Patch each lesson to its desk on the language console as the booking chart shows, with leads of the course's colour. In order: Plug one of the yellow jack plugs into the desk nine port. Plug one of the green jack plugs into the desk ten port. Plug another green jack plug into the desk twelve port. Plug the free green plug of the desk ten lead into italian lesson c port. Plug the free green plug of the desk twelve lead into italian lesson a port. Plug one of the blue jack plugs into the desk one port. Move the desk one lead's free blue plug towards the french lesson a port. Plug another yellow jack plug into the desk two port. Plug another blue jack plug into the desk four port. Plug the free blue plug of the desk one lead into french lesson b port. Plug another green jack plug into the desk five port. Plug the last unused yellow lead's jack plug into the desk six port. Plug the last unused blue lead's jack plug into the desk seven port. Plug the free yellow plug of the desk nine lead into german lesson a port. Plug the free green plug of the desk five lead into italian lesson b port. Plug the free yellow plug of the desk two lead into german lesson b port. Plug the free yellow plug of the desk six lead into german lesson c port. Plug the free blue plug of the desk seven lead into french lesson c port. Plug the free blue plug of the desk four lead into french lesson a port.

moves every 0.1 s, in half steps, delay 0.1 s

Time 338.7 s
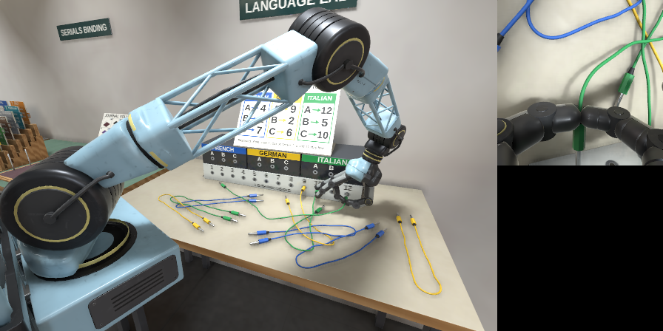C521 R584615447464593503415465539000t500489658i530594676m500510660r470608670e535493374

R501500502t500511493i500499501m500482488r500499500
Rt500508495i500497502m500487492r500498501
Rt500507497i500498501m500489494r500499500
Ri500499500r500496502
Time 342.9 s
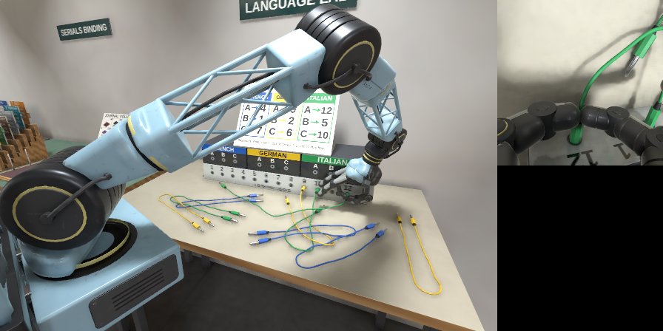C521 R589616457473593524411467532000t500488660i530593677m500509661r470599675e537494368

R492498485t500505496i500503498m500494496r500499500
R492498485t500505497i500507496m500496497r500502499
R500498500t500504497i500511494r500507496
Ri500512494m500497498r500510494
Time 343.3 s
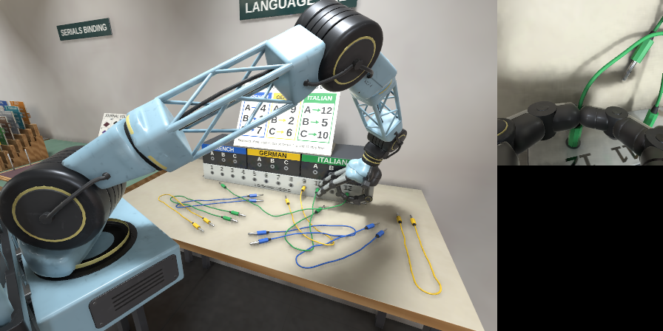C521 R588615456474593524411467532000t500488660i530598675m500508661r470599675e537492367

Ri500510494r500510494
Ri500508495r500508495
hold
Ri500504498r500503498
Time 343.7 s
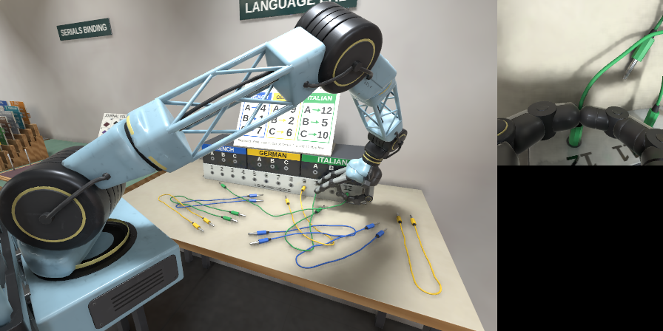C521 R588616457473593524411466532000t500488660i530609668m500509661r470610668e537493367

Rt500506497i500503498m500494497r500503498
Rt500508495i500501500m500490494r500501499
Rt500509494i500499501m500489493
R499498498i500498502r500498501
R497498495i500499501m500488493r500498502
R496498491t500510494m500487492r500497502
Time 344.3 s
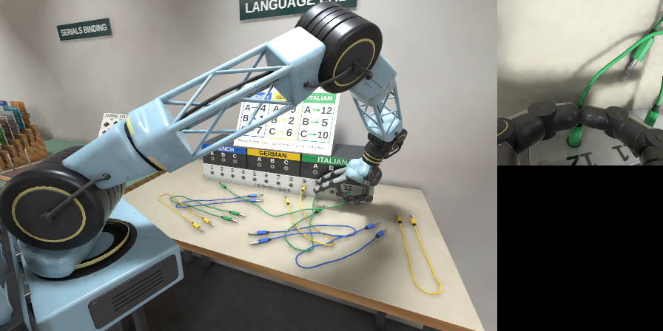C521 R588616457473593524411467532000t500488660i530612667m500509661r470612667e537493367

R495498488t500510493i500502499m500487491r500497502
R500498500m500487491r500497502
Ri500502498r500498501
Rm500487492
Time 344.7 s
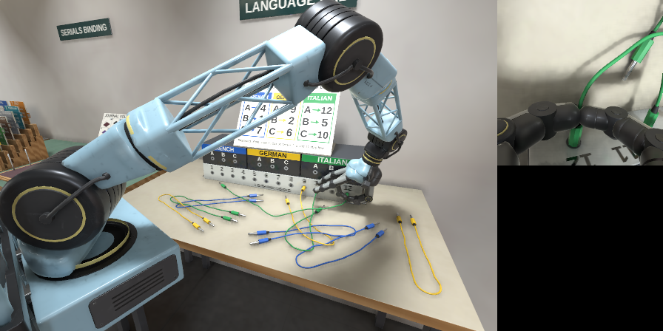C521 R588616456474593524411467532000t500489660i530613667m500508661r470608669e537493367

Rt500508495i500503498m500491494r500499500
Rt500506497i500506496m500494497r500503498
Ri500508494r500506496
Rt500505496i500505496r500507496
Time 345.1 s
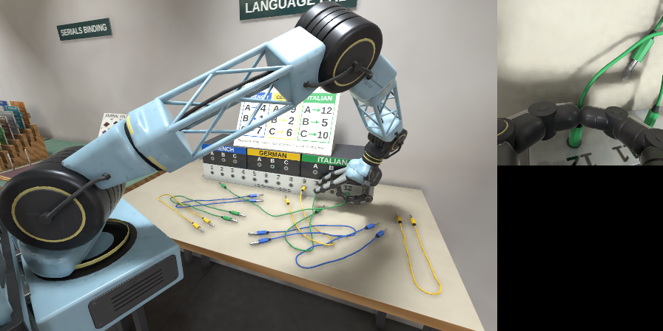C521 R588616456473593524411466532000t500489660i530612667m500508661r470607670e537493367

Rt500503497i500505496m500497497r500507496
Rt500497498i500506495m500504498r500509493
Rt500492498i500507494m500509499r500510492
Rt500492499i500505495m500510500
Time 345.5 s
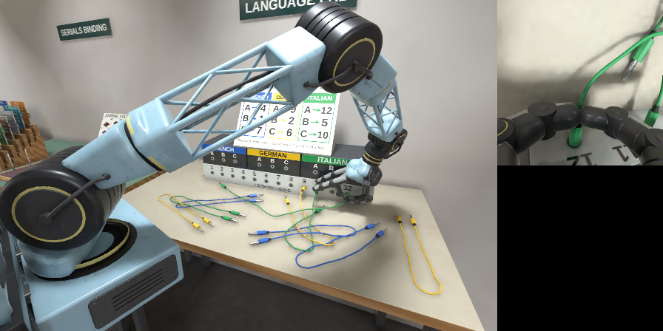C521 R588616456473593524411466532000t500488659i530619662m500509660r470616664e537493367

Rt500493499m500507501r500506495
Ri500502498
Rt500499500i500503497r500501499
Ri500503497
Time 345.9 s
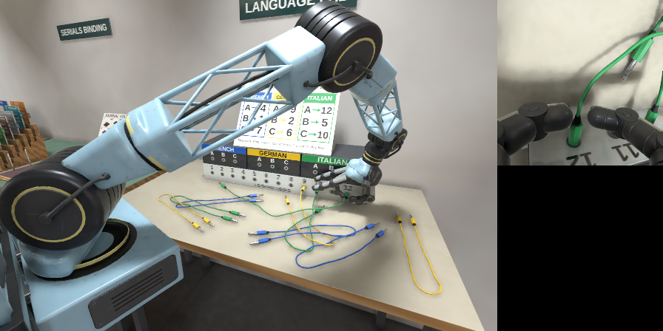C521 R588615456473593524411467532014t500480658i530621661m500518660r470625657e537493367

R501500498i500505496
R499500498i500503497
R494500492
R491502489i500505496
R490502485i500503497
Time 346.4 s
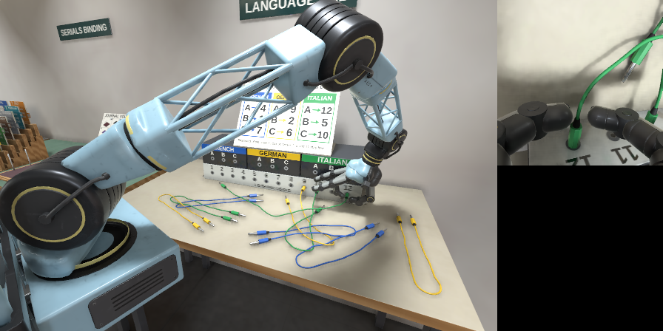C521 R587616455473593524411467532014t500480658i530620661m500518660r470625657e537493367

R491500487
R494500492i500504496
Ri500503497
R501500498i500503497
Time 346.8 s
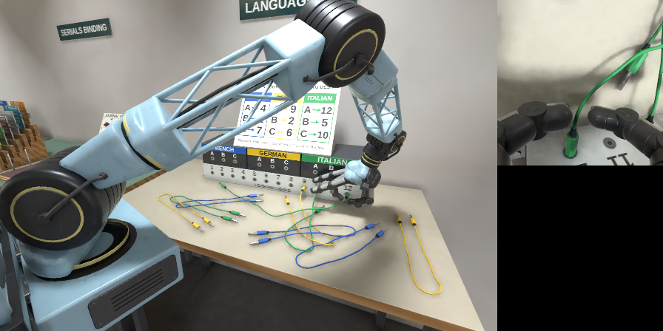C521 R586616453474593524411467532014t500480658i530620661m500518660r470625657e536491365

Ri500503497
Ri500503497
Ri500503497
R500502500t500503500i500506494m500496500
R500506500t500505500m500495500
R500506500m500495500
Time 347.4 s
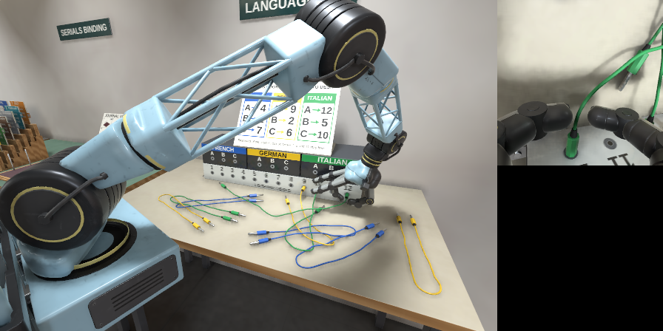C521 R586616453473593524411467532014t500481658i530618663m500517660r470625657e536491365

Rt500504500m500495500
R497500497t500504500m500495500
R493500490t500504500m500495500
R488500476t500504500m500494500
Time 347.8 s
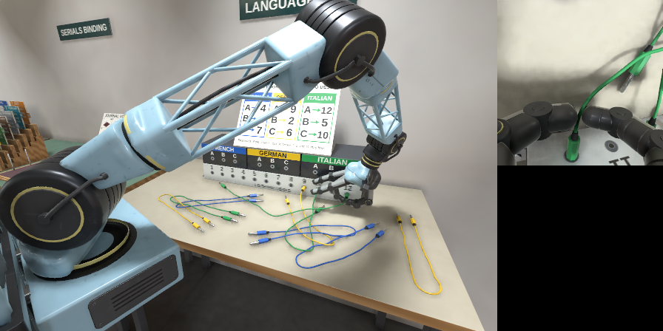C521 R586617453473593524411467532003t500485658i530619662m500511661r470625657e536491365

R482498462t500504500m500494500
R475498449t500505499m500494499
R470500439t500505499
R471498435t500505499
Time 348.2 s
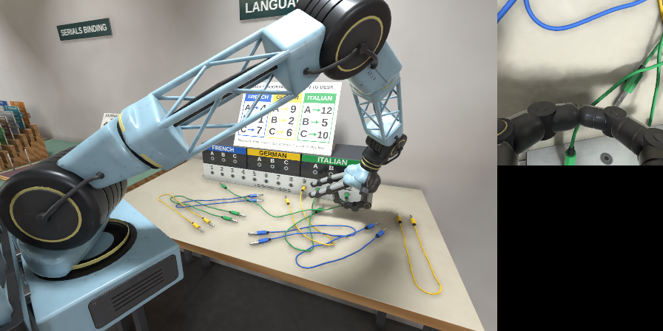C521 R582617445474593524411467532000t500489659i530619662m500507662r470625657e535486359

R469498435t500506499
R470498437t500504498m500497497
R472498444t500501498m500498497
R478500454t500501498m500498497
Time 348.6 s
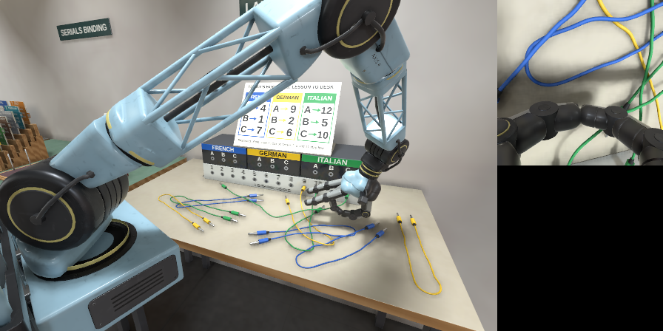C521 R576617432474593524411467532000t500490660i530619662m500508663r470625657e532479349

R485500466499498502500t500507495i500501499m500487492r500493506
R491498481t500510494i500492506m500484490
Rt500506496i500488509m500489494r500493506
Rt500501499i500489507m500497498r500492506
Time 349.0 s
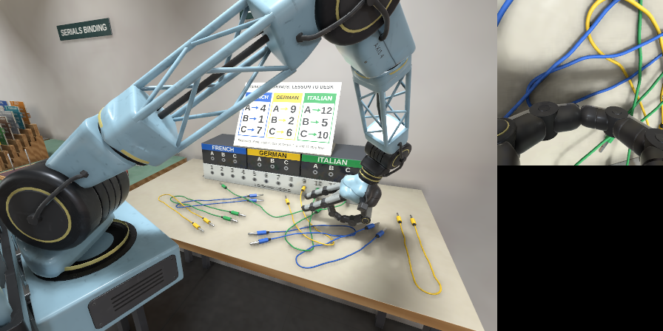C521 R572616424473593524411467532000t500490658i530616664m500508661r470620661e530476344

Rt500500499i500501499m500498498r500492506
Ri500507495r500493505
Rt500501498i500511492r500495503
R500494500t500501499i500506496m500498498r500498501
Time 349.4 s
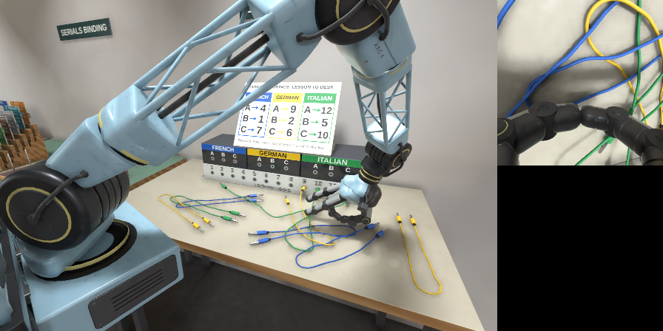C521 R572616424473593524411466532000t500489658i530605672m500509661r470612667e530476344

R497476503501498498500t500497499i500505496m500502499r500504497
R494456513499496496500t500491500i500512491m500509500r500512491
R484444535496488491500t500488500m500512500r500514489
R475446557494482486500m500510500r500511491
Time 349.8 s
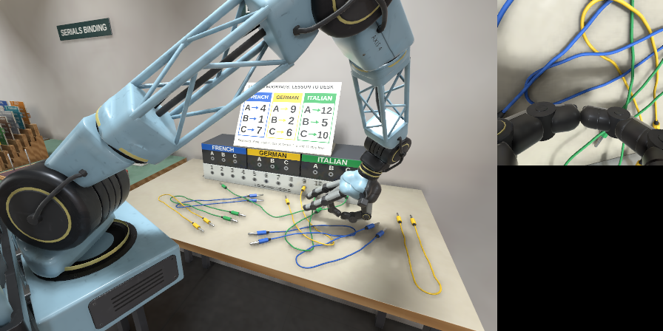C521 R571612425474594524410468530001t500487657i530610669m500511660r470614666e528473344

R469458572493478481500t500495500m500505500
R466474574493476479500i500505495m500501500
R468490568495478482500
R475500557496482484500i500504496
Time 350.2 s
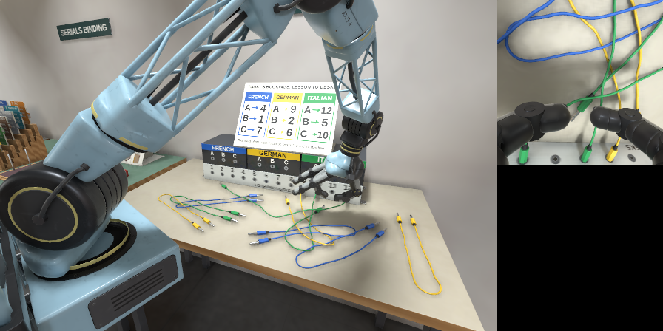C521 R565603438483597516403480517019t500478657i530621661m500520660r470624657e520465356

R483512537499488489500t500501500m500499500
R491518518500492494500
R496512505m500499500
R499504502
